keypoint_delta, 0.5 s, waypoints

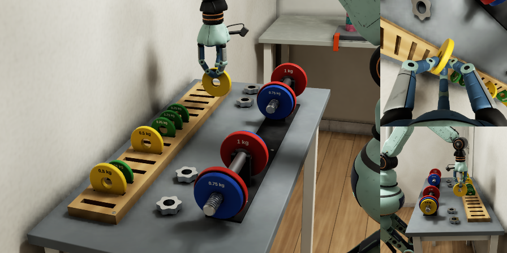R 44 494 1433, 0 100 -1, -37 -1 -93, 4, tips 0 -18 146, 5 4 145, -5 3 146. Base. Camera 635, -3 42 91, 100 6 0

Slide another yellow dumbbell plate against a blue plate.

R537493304510499524490499474t500528483i468481469m532482468 B500500500
